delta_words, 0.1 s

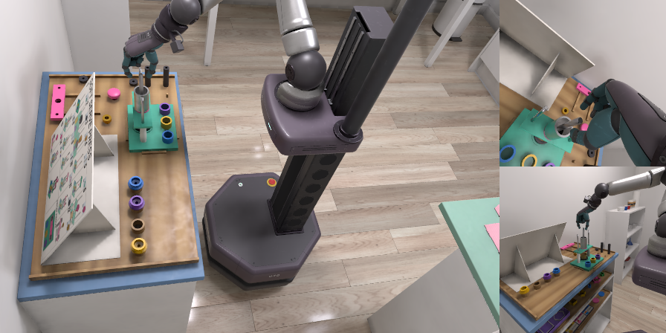R -162 865 925, -3 100 -1, -98 -3 -19, 22, tips 15 21 124, 15 73 126, 6 43 74, -10 40 66, -22 39 59. Base. Camera 1116, 14 79 59, 98 -17 0

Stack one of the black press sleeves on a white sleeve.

R left 1 up 26 away 24 ccw 4 close 1t500500500i500500500m500500500r500500500l500500500 B500500500
